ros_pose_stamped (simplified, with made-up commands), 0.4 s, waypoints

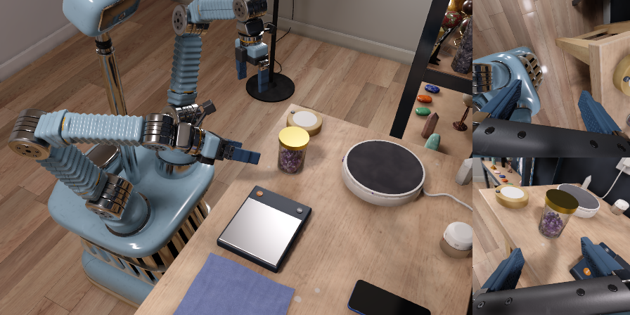R 456 -101 956, 69 57 -45, 73 -53 43, 94. L 335 193 942, 11 -9 -99, 88 -46 14, 94. Camera 804 -837 1743, -32 63 -70, 89 46 1
right_pose: {position: {x: 0.4564, y: -0.1013, z: 0.9560}, orientation: {x: -0.704, y: -0.481, z: -0.520, w: 0.047}}
right_gripper: {position: 0.0940}
left_pose: {position: {x: 0.3350, y: 0.1935, z: 0.9421}, orientation: {x: 0.854, y: 0.516, z: 0.023, w: 0.066}}
left_gripper: {position: 0.0940}

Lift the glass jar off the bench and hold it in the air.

right_pose: {position: {x: 0.4931, y: -0.0775, z: 0.9551}, orientation: {x: -0.724, y: -0.265, z: -0.603, w: 0.207}}
left_pose: {position: {x: 0.3126, y: 0.1911, z: 0.9433}, orientation: {x: 0.956, y: 0.281, z: 0.050, w: 0.072}}
